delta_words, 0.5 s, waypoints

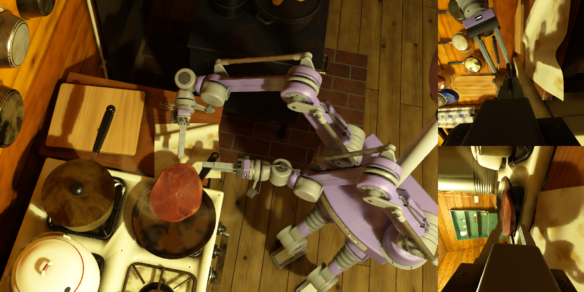R -28 1470 699, -5 34 -94, 1 94 34, 38. L 53 1497 675, -99 4 9, 4 100 7, 8. Camera 2452, 6 89 45, 100 -6 0

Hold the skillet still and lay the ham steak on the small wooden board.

R left 2 down 11 near 46 tipnear 1 close 4 L left 1 down 1 tipaway 0 close 8
